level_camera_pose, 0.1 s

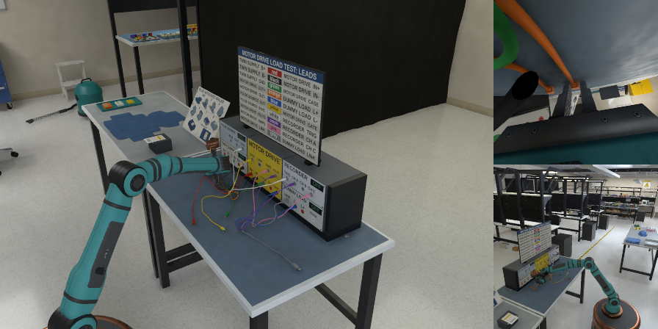R -216 1053 1973, -33 58 75, -91 0 -41, 18. Camera 1070, -1 46 89, 100 2 0
R446763743467558575409500459018

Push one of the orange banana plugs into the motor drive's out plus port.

R446763743467557575409500459000
